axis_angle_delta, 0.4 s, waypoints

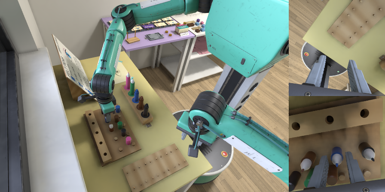R 649 -151 48, 0 0 -100, -8 -100 0, 31. L 477 189 201, -16 -8 -98, 43 -90 0, 40. Base. Camera 812 344 733, -41 -55 -72, -85 53 8

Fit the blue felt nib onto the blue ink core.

right position: 0.0 -0.1 0.1; gripper: 0.0
left position: 0.0 0.0 0.0
base: 0.0 0.0 0.0
